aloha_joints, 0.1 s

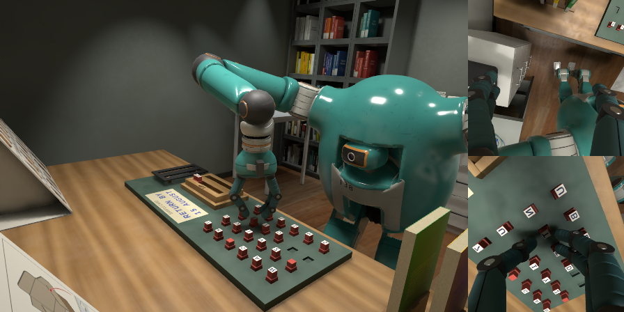R joints 126 65 -93 109 -74 78 111, 471 -137 58, -6 1 -100, -74 67 5, 24, tips 0 -21 146, 12 20 147, -12 20 146. L joints 150 97 -72 118 -46 115 -26, 329 277 322, 0 -1 -100, -1 -100 1, 126, tips 0 75 145, 12 -74 147, -12 -74 147. Torso joints 366. Base. Camera 1002 219 376, -75 -60 -29, -63 77 4
[2.616, 1.685, -1.259, 2.061, -0.808, 2.005, -0.445, 1.00, 0.000, 0.075, 0.145, 0.012, -0.074, 0.147, -0.012, -0.074, 0.147, 2.195, 1.131, -1.621, 1.910, -1.296, 1.362, 1.932, 0.19, 0.000, -0.021, 0.146, 0.012, 0.020, 0.147, -0.012, 0.020, 0.146, 0.366, 0.000, 0.000, 0.000]

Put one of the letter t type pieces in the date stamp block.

[2.616, 1.685, -1.259, 2.060, -0.809, 2.005, -0.445, 1.00, 0.000, 0.075, 0.145, 0.012, -0.074, 0.147, -0.012, -0.074, 0.147, 2.182, 1.128, -1.625, 1.912, -1.309, 1.349, 1.935, 0.14, 0.000, -0.016, 0.146, 0.012, 0.015, 0.147, -0.012, 0.015, 0.146, 0.366, 0.000, 0.000, 0.000]
